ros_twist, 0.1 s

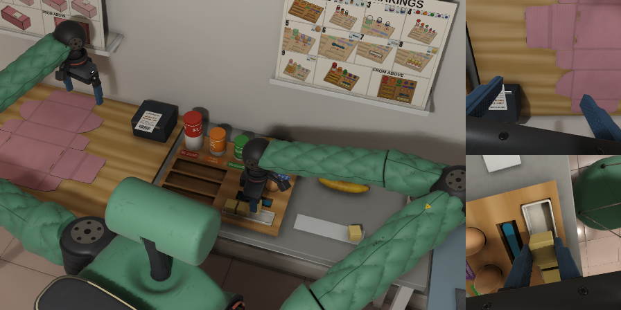R 498 20 84, 0 0 -100, -97 -23 0, 30. L 480 617 243, 0 0 -100, 0 100 0, 110. Camera -393 -442 1359, 58 35 -73, 52 -85 1

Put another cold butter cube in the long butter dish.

right_twist: {linear: {x: 0.000, y: -0.001, z: -0.068}, angular: {x: 0.00, y: 0.00, z: 0.00}}
right_gripper: {position: 0.028}
left_twist: {linear: {x: 0.000, y: 0.000, z: 0.000}, angular: {x: 0.00, y: 0.00, z: 0.00}}
left_gripper: {position: 0.110}
